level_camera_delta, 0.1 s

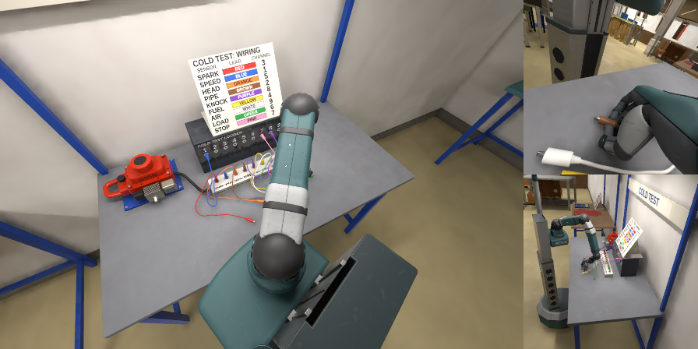R 127 853 441, 29 93 -21, -60 1 -80, 3, tips 17 33 106, 18 59 108, 6 44 74. Base. Head -46 54. Camera 849, 0 81 59, 100 0 0

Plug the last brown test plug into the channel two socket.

R500500500500500500497t502512493i503487492m500500497 B500500500 E500500
